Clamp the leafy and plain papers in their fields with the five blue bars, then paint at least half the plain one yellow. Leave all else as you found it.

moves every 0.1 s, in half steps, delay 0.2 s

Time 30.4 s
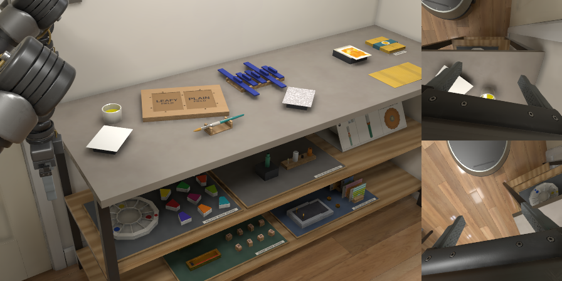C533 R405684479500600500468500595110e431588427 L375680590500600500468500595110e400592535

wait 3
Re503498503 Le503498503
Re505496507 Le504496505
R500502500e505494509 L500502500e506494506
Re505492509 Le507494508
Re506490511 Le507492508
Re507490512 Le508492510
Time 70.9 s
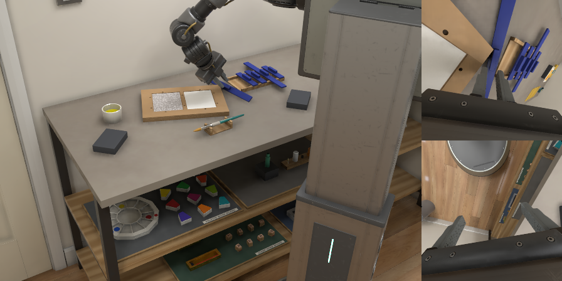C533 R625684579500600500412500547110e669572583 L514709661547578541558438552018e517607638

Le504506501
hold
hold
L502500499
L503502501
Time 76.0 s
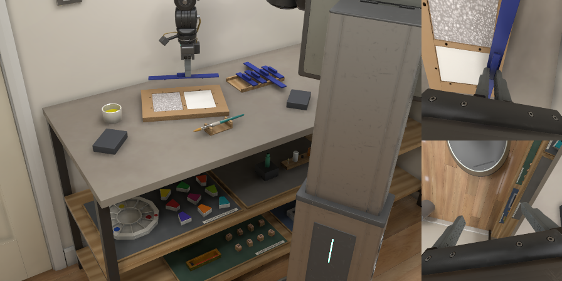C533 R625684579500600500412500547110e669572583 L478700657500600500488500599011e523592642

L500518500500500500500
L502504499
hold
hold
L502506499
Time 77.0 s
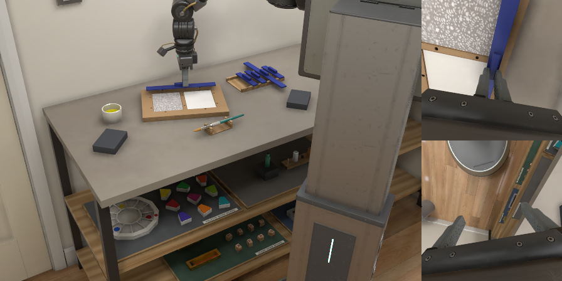C533 R625684579500600500412500547110e669572583 L477708657500600500485500599011e521598641

L502510499e504516499
L500506500e497508499
L500502500e496502499
Le496500499
L501500497499500498500
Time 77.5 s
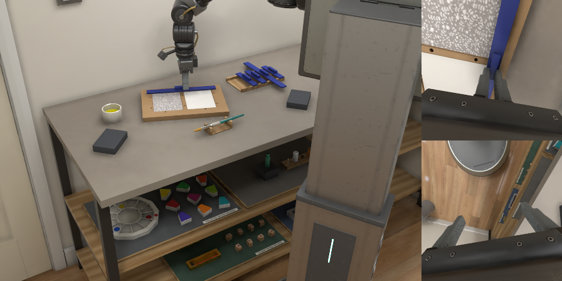C533 R625684579500600500412500547110e669572583 L477711657499600500485500599011e522601641

hold
L500502500
L500506500e501514497
L500510500e503522497
L500516500e496520495
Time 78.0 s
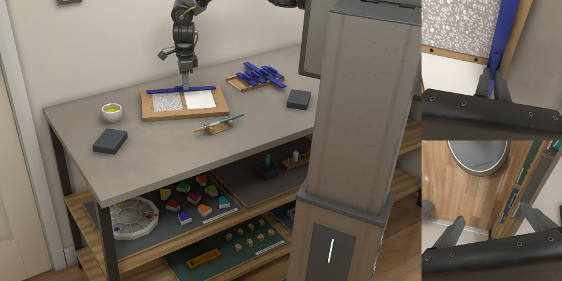C533 R625684579500600500412500547110e669572583 L477711657499600500485500599011e522602641

L502520499e496522495
L502524499
hold
L500514500
L500504500
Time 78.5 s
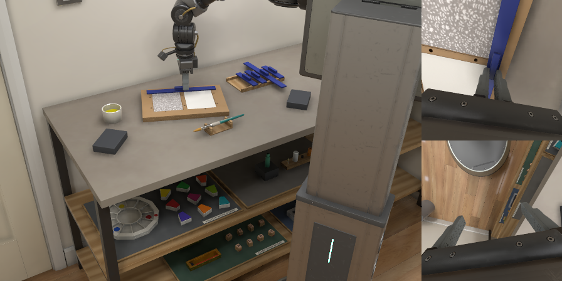C533 R625684578500600500412500547110e669572583 L477711657499600500485500599011e522604640

L500498500
L500494500
hold
hold
L501492497
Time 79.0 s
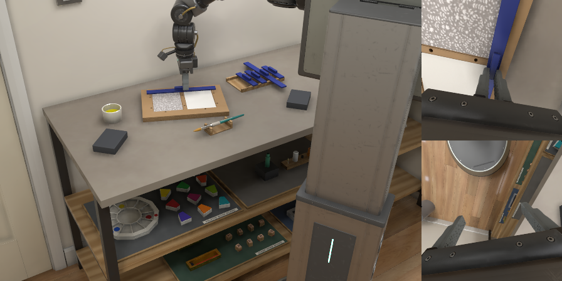C533 R625684579500600500412500547110e669572583 L477711657500600500485500599011e523604641

hold
hold
L502498499500500500500
hold
hold
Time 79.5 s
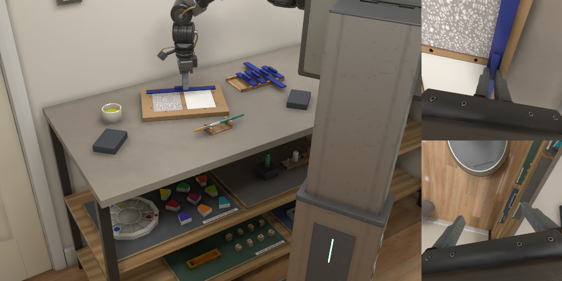C533 R625684579500600500412500547110e669572583 L477711657500600500485500599011e523603641

hold
L501496497500500500517
hold
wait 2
L500498500
L500482500
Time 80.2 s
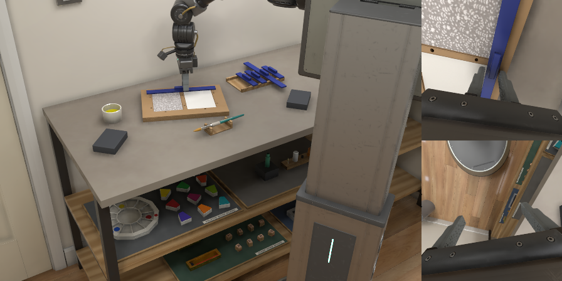C533 R625684579500600500412500547110e669572583 L477711657500600500485500599028e523603641

L503462501499500498507
L517446507499506498500
L536436512500514500500
L559454521500524500500
L574480528500532500500
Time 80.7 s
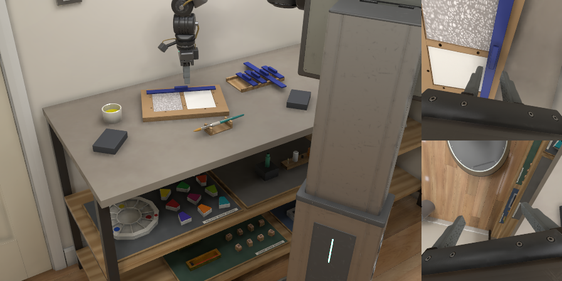C533 R625684579500600500412500547110e669572583 L480700658500600500490500599035e528595643

L582496532500536500500
L582500532500536500500
L582498532500534500500
L584496531500534500500
L584496531500536500500
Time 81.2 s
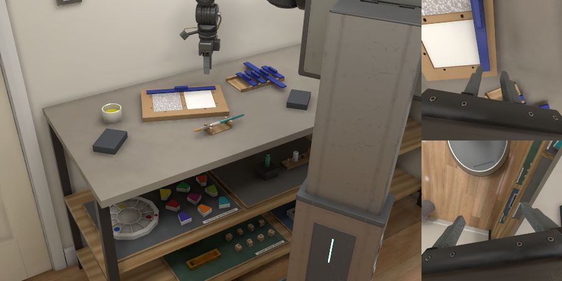C533 R625684579500600500412500547110e669572583 L502697667500600500522500598035e548593646

L584498531500536500500
L582498532500534500500
L582498532500534500500
L582498532500536500500
L582496532500536500500
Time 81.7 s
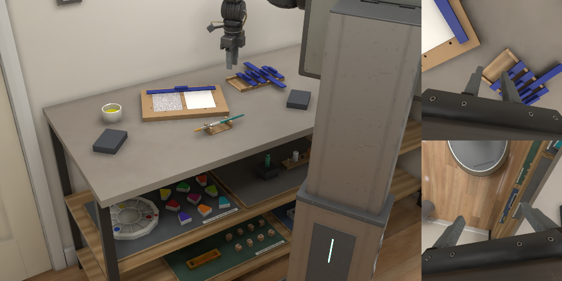C533 R625684579500600500412500547110e669572583 L525696675500600500553500585035e565593644

L582496532500534500500
L582498532500534500500
L577498530499534498500
L569498526499530498500
L554498521500524500500
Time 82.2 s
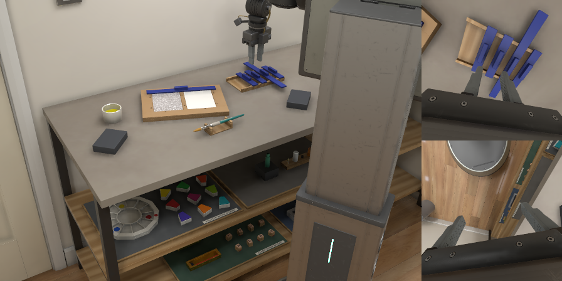C533 R625684579500600500412500547110e669572583 L547696684500600499578501563035e576594641

L537498514500516500500
L520498508502508499500
hold
L500500500500500500500
hold
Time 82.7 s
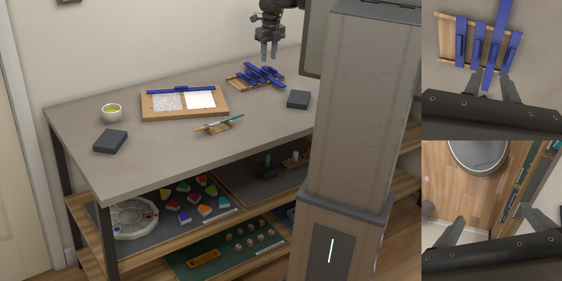C533 R625684579500600500412500547110e669572583 L556695687500600499586500552035e579594640

hold
L496512506
L491528512
L489542517502500499500
L487550517
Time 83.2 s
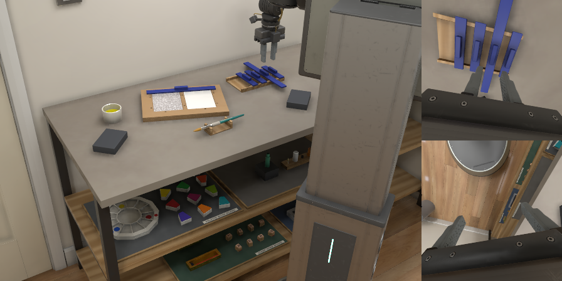C533 R625684579500600500412500547110e669572583 L555698689500600499586501552035e576597641

L492546513
L495540508
L499530503
L502522499
L500510500
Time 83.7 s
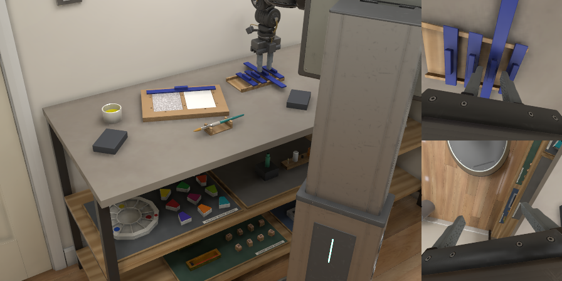C533 R625684579500600500412500547110e669572583 L553710692500600500586500552035e567607641

L499504498
hold
hold
L500498500500500500465
hold
L500500500
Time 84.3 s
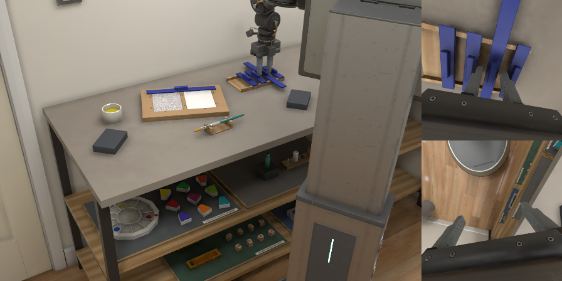C533 R625684579500600500412500547110e669572583 L553711691500600500586500552035e566608641

hold
hold
hold
L500496500
L500478500
L499458498500498500500
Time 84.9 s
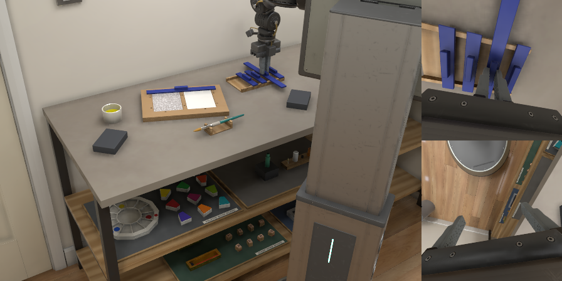C533 R625684579500600500412500547110e669572583 L553711692500600500585500552011e566608641

L491434488500494500500
L479426476500490500500
L456446454500480500500
L434478435498470501500
L422496426498466501500
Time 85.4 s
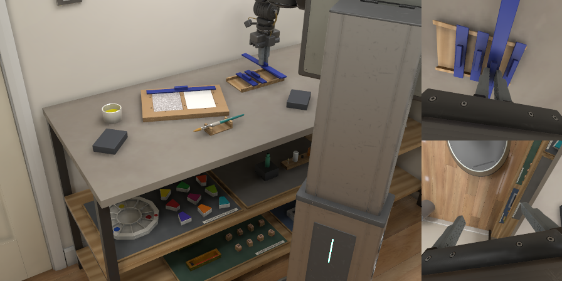C533 R625684579500600500412500547110e669572583 L550697688501600501582499557011e575595641

L422500424500466500500
L423502423500466500500
L423500423498464501500
L423498423498464501500
L424500425500466500500
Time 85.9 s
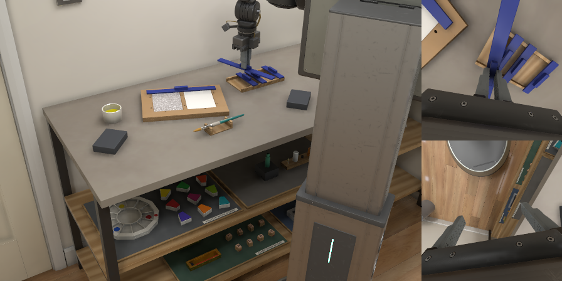C533 R625684579500600500412500547110e669572583 L529696668501600501560499580011e572594642

L422500426500466500500
L424500425498466501500
L423500423498466501500
L424500425500464500500
L424498425500464500500
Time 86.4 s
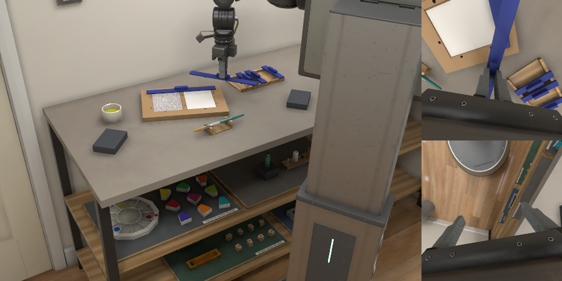C533 R625684579500600500412500547110e669572583 L508696647500600500530500595011e557595645

L423498423498466501500
L423500423498466501500
L427504428500468500500
L440520441500474500500
L459538457500480500500
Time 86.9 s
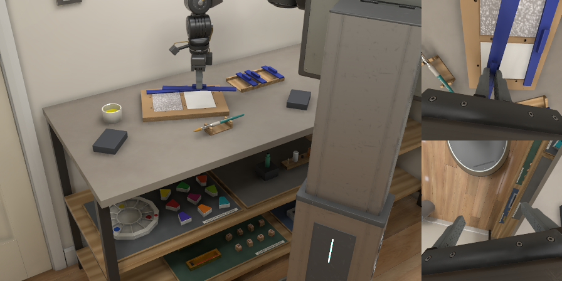C533 R625684579500600500412500547110e669572583 L486696627500600500497500600011e534598644

L480542480
L494534494
L500518500
L503504501500498500500
hold
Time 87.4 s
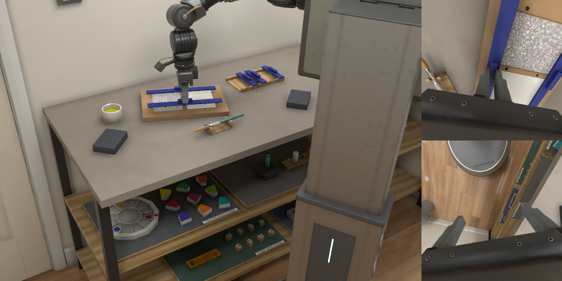C533 R625684579500600500412500547110e669572583 L478706619500600500485500599011e526605641

hold
L500506500
L501512502501502502500
L500516500
L500516500
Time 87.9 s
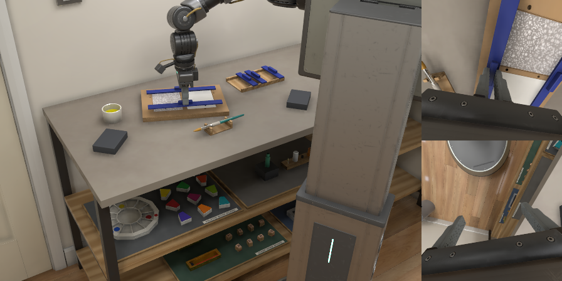C533 R625684579500600500412500547110e669572583 L479707619500600500484500599011e526606641

L500514500
L500512500
L502510499
L502506499
hold
